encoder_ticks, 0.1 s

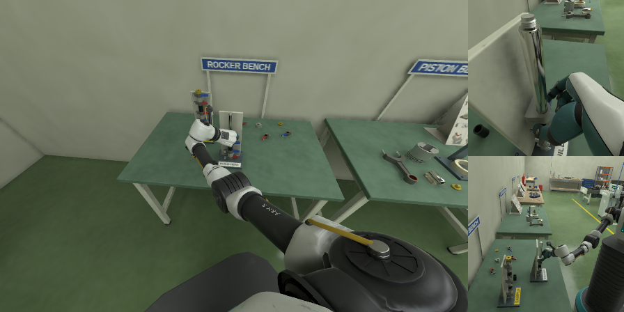R joints 54 -7 36 -55 -87 143, 664 -312 176, 53 -33 -78, -53 -85 -1, 26, tips 14 19 124, 15 76 125, 7 44 66, -10 42 58, -22 41 53. Torso joints 340. Base. Head -26 44. Camera 86 -39 702, 62 -32 -72, -44 -90 2
2666,1973,2462,1421,1056,3675,26,14,19,124,15,76,125,7,44,66,-10,42,58,-22,41,53,340,0,0,2048,1748,2545

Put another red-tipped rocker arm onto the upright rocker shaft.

2664,1972,2466,1420,1054,3674,27,15,16,124,15,76,125,7,43,72,-10,40,64,-21,39,57,340,0,0,2048,1750,2545
